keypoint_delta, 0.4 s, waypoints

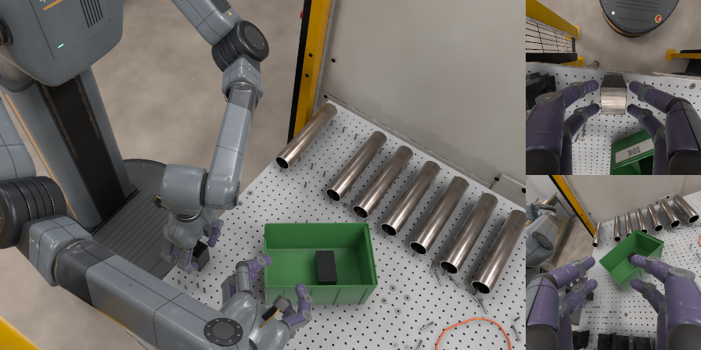R 49 845 333, 32 54 78, 78 32 -54, 58, tips 22 -38 176, 22 39 176, -22 39 176, -22 -38 176. L -120 1060 501, 0 100 0, 54 0 84, 48, tips 22 34 176, 22 -34 176, -22 -34 176, -22 34 176. Camera 1129, 3 83 55, 100 -3 0

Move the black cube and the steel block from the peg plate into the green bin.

R500501500503499497496497502t500500500i500500500m500500500r500500500 L500500501491500486509500510t500492500i500509500m500509500r500493500
